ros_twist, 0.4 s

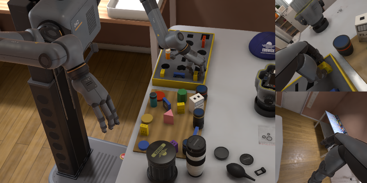R 421 -477 600, -1 0 -100, 87 -50 -1, 96, tips 17 -13 122, 29 106 123, 6 107 125, -18 107 121. L 507 343 83, 2 0 -100, -100 -8 -2, 15, tips 17 -30 123, 25 -61 124, 6 -60 124, -14 -43 57. Base. Camera 894 -1243 1517, -30 66 -69, 93 35 -7

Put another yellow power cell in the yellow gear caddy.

right_twist: {linear: {x: 0.000, y: 0.000, z: 0.000}, angular: {x: 0.00, y: 0.00, z: 0.00}}
right_gripper: {position: 0.096}
right_thumb: {thumb_x: 0.000, thumb_y: 0.000, thumb_z: 0.000}
right_index: {index_x: 0.000, index_y: 0.000, index_z: 0.000}
right_middle: {middle_x: 0.000, middle_y: 0.000, middle_z: 0.000}
right_ring: {ring_x: 0.000, ring_y: 0.000, ring_z: 0.000}
left_twist: {linear: {x: 0.001, y: 0.000, z: -0.024}, angular: {x: 0.00, y: 0.00, z: 0.00}}
left_gripper: {position: 0.018}
left_thumb: {thumb_x: -0.003, thumb_y: 0.036, thumb_z: 0.009}
left_index: {index_x: 0.001, index_y: -0.019, index_z: 0.005}
left_middle: {middle_x: 0.000, middle_y: -0.017, middle_z: 0.006}
left_ring: {ring_x: 0.000, ring_y: 0.000, ring_z: 0.000}
cmd_vel: {linear: {x: 0.000, y: 0.000}, angular: {z: 0.000}}
